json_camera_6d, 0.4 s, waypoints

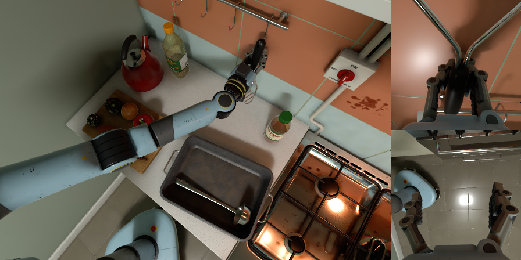R 123 667 511, 28 8 96, 78 56 -28, 104. L 214 -249 662, 59 -77 23, -79 -50 35, 0. Camera 846, -10 -35 -93
{"right": {"position": [0.123, 0.667, 0.511], "rotation": [0.557, -0.826, -0.088, 0.783, 0.557, -0.276], "gripper": 0.104}, "left": {"position": [0.214, -0.249, 0.662], "rotation": [0.153, 0.386, 0.910, -0.792, -0.502, 0.347], "gripper": 0.000}}

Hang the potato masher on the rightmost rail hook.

{"right": {"position": [0.122, 0.667, 0.511], "rotation": [0.557, -0.826, -0.088, 0.783, 0.557, -0.276], "gripper": 0.104}, "left": {"position": [0.214, -0.249, 0.662], "rotation": [0.150, 0.389, 0.909, -0.793, -0.502, 0.346], "gripper": 0.040}}
